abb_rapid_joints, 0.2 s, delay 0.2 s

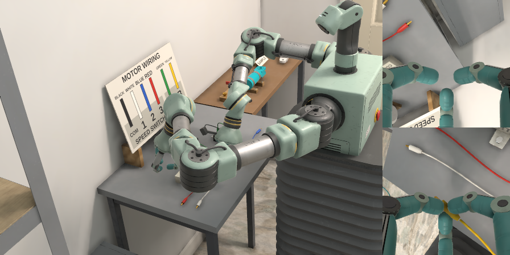R joints 99 0 -111 110 -119 53 17, 376 165 80, 7 42 -91, -5 -91 -42, 8, tips 0 -12 132, 10 5 132, -11 5 132. L joints 94 64 -87 119 -138 107 110, 490 349 173, 33 9 -94, -1 100 10, 22, tips 0 19 133, 16 -9 132, -17 -9 132. Torso joints 384. Base. Camera -302 1339 1076, 48 -71 -52, -86 -51 -9
T_ROB_R: MoveAbsJ [99.1,0.1,-111.4,109.7,-118.7,53.2,16.6], vmax, fine, tool0;
T_ROB_R: g_MoveTo 7.8;
T_ROB_R: Set_thumb [0.0,-12.1,131.7];
T_ROB_R: Set_index [10.4,5.0,132.2];
T_ROB_R: Set_middle [-10.9,5.1,132.1];
T_ROB_L: MoveAbsJ [93.8,64.5,-86.9,119.0,-138.4,107.0,110.0], vmax, fine, tool0;
T_ROB_L: g_MoveTo 21.7;
T_ROB_L: Set_thumb [0.0,18.7,132.6];
T_ROB_L: Set_index [16.5,-9.5,132.2];
T_ROB_L: Set_middle [-16.6,-9.0,132.1];
Set_torso [383.9];
Set_base [0.0,0.0,0.0];

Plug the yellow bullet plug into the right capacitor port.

T_ROB_R: MoveAbsJ [110.6,7.5,-113.3,114.1,-112.8,64.1,19.1], vmax, fine, tool0;
T_ROB_R: g_MoveTo 0.0;
T_ROB_R: Set_thumb [0.0,-12.4,132.1];
T_ROB_R: Set_index [4.3,3.9,128.2];
T_ROB_R: Set_middle [-4.9,4.8,128.3];
T_ROB_L: MoveAbsJ [94.0,64.5,-86.9,118.9,-138.2,107.1,109.8], vmax, fine, tool0;
T_ROB_L: g_MoveTo 22.0;
T_ROB_L: Set_thumb [0.0,18.7,132.7];
T_ROB_L: Set_index [16.7,-9.6,132.4];
T_ROB_L: Set_middle [-16.8,-9.1,132.2];
Set_torso [382.4];
Set_base [0.0,0.1,0.0];
